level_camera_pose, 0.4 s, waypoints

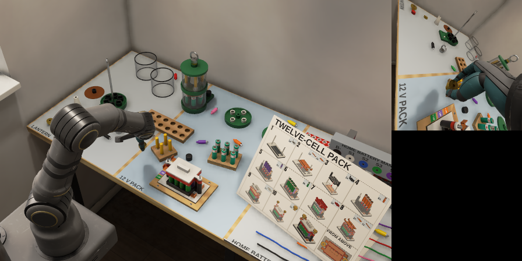R -173 1082 1059, -1 100 0, -10 0 99, 12, tips 13 21 104, 13 54 105, 5 38 53. Base. Camera 2029, 0 69 72, 100 0 0
R457770515499600500490500599012t500500500i500500500m500500500 B500500500

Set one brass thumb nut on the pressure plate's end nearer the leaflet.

R490770496500600500483500599000t501510497i502489497
